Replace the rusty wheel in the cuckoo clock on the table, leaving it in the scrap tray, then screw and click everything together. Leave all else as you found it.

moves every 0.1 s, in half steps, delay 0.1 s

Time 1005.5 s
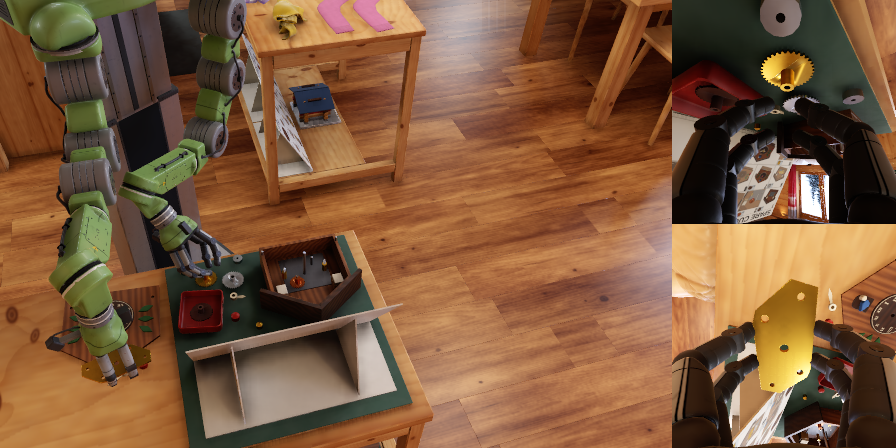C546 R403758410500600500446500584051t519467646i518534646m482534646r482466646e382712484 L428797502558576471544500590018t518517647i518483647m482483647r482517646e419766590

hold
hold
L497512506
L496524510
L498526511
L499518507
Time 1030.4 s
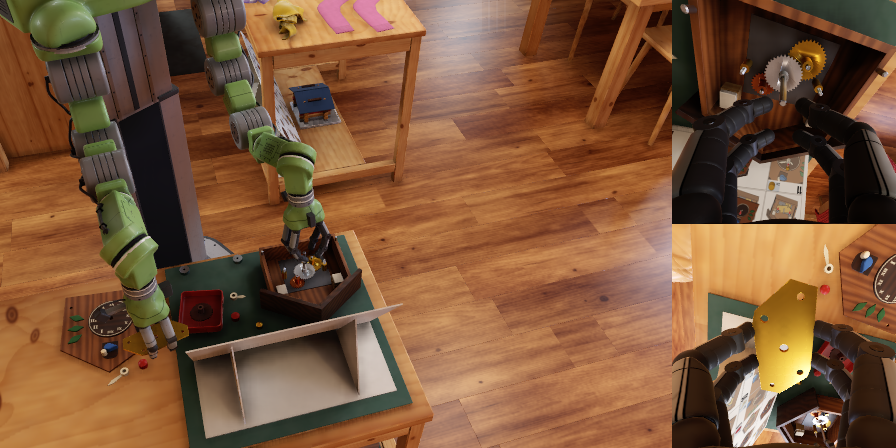C546 R420762430500600499446501584052t519467647i518534646m482533646r482466646e388719499 L491781506510598483586500552021t518518647i518481647m482483647r482517647e452748580

R554508562 L560452562
R554508565 L573474577
R553508563 L580486584
R553508561e515508531 L583488584e519498518
R553508561 L580490581
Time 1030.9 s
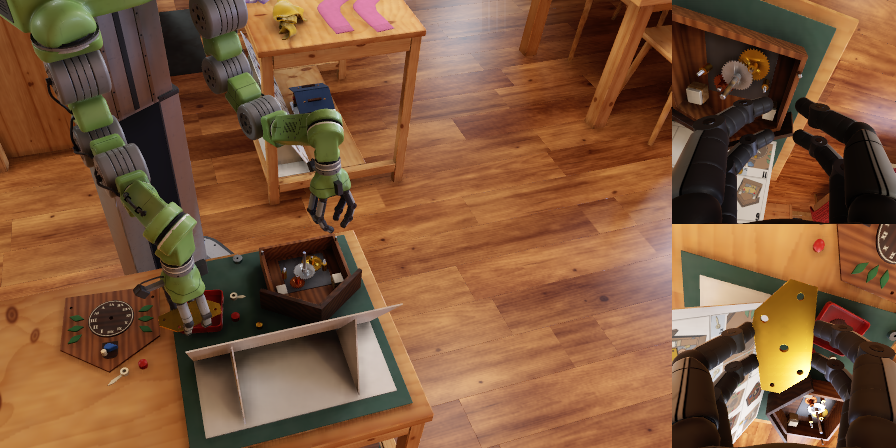C546 R434765446500600499446501584052t519467647i518534646m482533646r482466646e391723508 L509773525510598482586501551021t518518647i518482647m482482647r482518646e458746588

R553508561 L576496577
R553508561 L557518559
R553508561 L537534540
R551508559499500499500 L515528519
R550510561
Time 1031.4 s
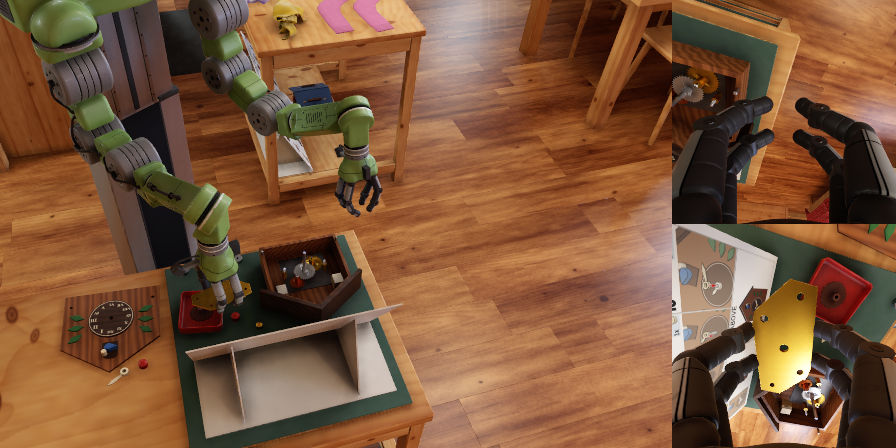C546 R448768462500600499446501584052t519467647i518534646m482533646r482466646e396726516 L522777538509598483586501551021t518518647i518482647m482482647r482518646e462748594

R550510561
R551508559501500499500
R553506561 L499500501
R553508561
R551508559
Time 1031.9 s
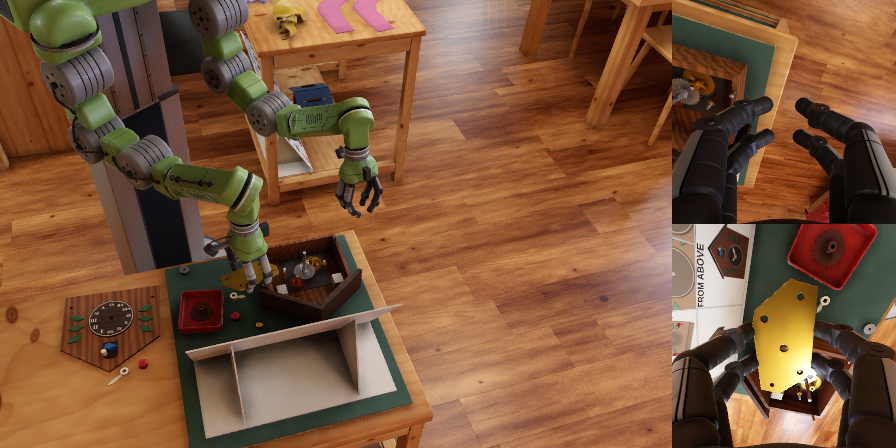C546 R461770478500600499446501584052t519467647i518534646m482533646r482466646e401730522 L522778538510598483586500552021t518518647i518482647m482482647r482518646e462748594

R551508559 Le494488503
R551508559
R551506559
R550508561
R550510561
